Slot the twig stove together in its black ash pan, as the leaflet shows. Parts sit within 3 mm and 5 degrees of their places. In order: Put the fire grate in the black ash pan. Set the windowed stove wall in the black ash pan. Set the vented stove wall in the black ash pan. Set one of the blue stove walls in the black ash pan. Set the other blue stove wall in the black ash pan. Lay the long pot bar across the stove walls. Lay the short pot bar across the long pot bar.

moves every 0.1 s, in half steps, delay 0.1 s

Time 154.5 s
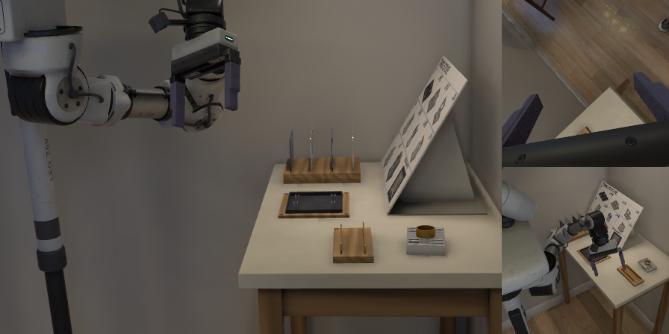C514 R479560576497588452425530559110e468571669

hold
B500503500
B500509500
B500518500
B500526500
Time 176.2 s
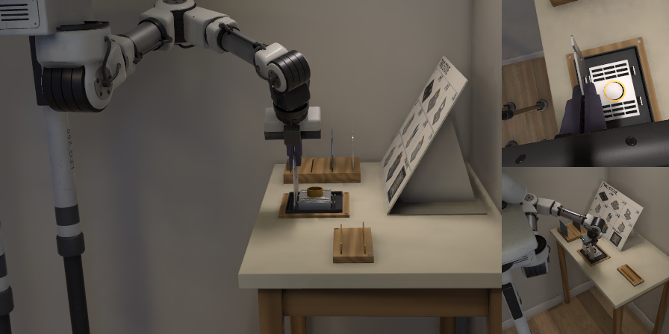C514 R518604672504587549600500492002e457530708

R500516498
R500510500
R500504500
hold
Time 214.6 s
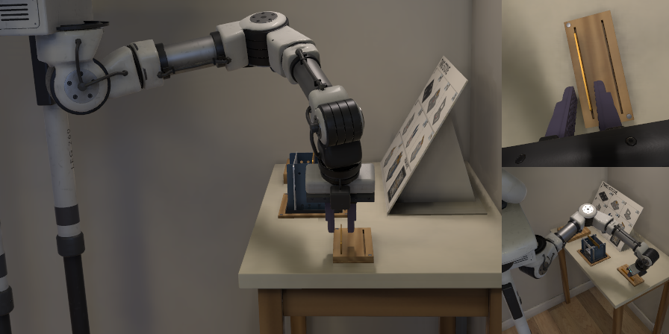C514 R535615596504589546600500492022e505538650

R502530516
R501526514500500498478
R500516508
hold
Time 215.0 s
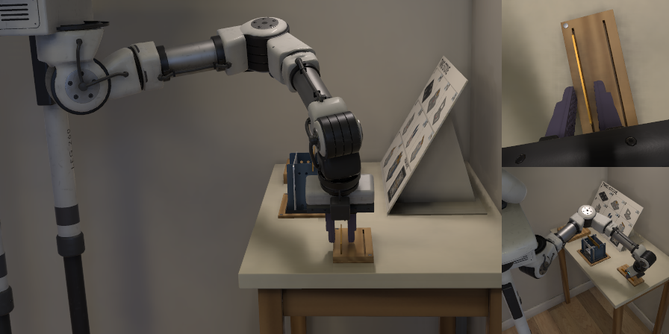C514 R535620599505589546600499492022e505541653

hold
hold
hold
R500496500
R500476500
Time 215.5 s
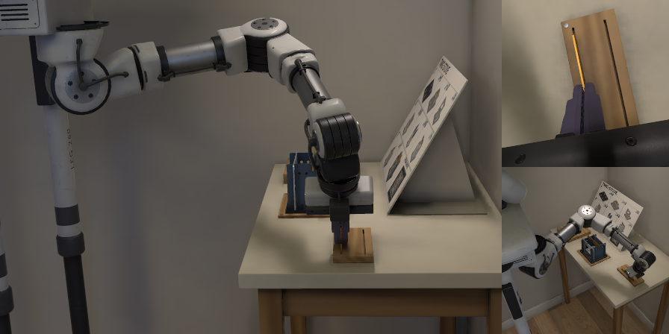C514 R535621599505589546600499492001e505541653

R501454504500502500500
R498436519500510500500e486456526
R498430542500522500500e474444547
R495438565500538502500e462448573
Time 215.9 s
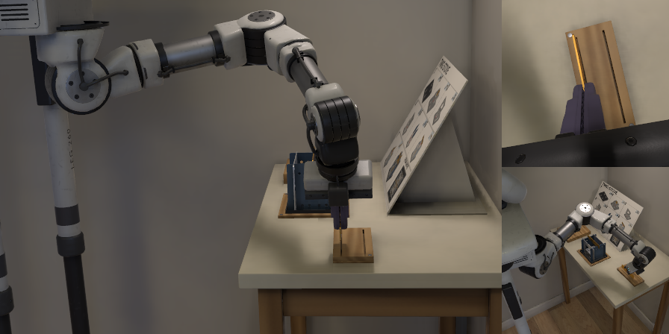C514 R535612601507589546599499488001e504536656

R493454582500548502500e448452593
R492464588500554500500e436456600
R490470587500556500500e426468602
R490472585500554500500e420502612
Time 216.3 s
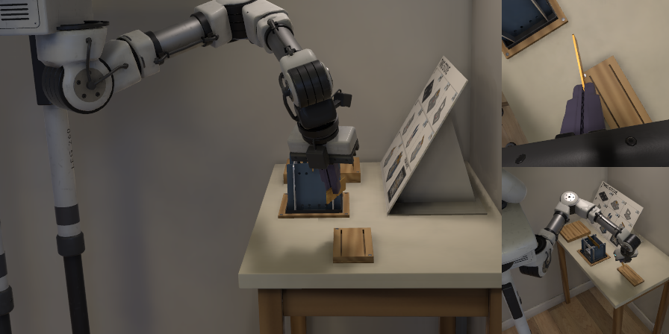C514 R533601617521589541590499457001e492525674

R491472582500554500500e409512610
R491474582500554500500
R491474580502556500500
R491472580502556500500
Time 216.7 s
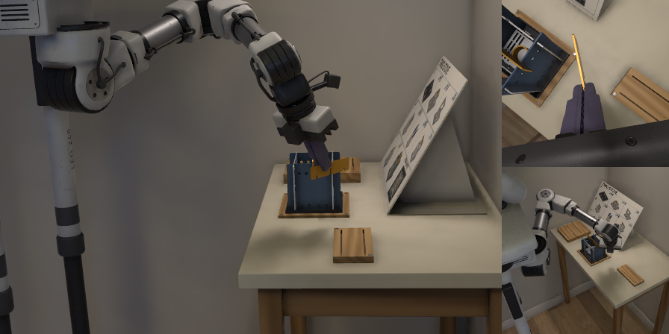C514 R530596635535589530565499424001e472525697

R489472581500554500500
R487474583500554502500
R488476585502556500500
R488484585502556500500
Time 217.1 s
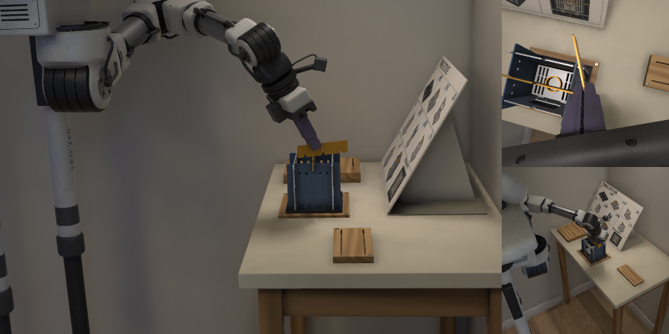C514 R527590652544589514530500405001e444526712

R487494581502550500500
R491514558500536500500e430532515
R495528530500520500500
R497524513
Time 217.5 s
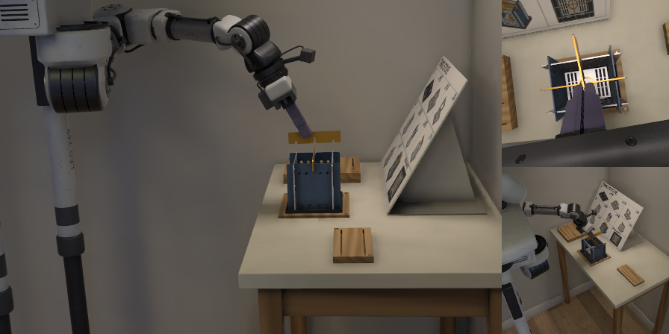C514 R524589668546589498495500400001e421534718

hold
hold
hold
R501500498500502502500
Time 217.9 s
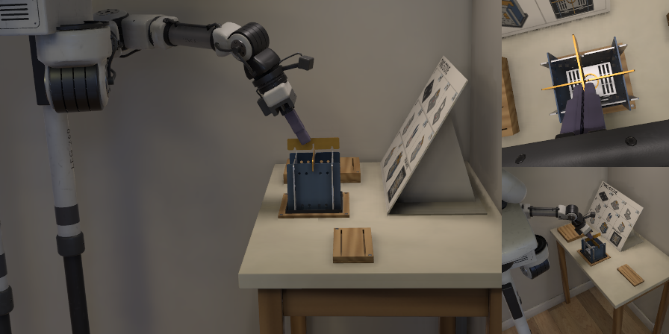C514 R524592670546589497492500400001e420536718

R499502496
R500508498
R500514498
R500516500
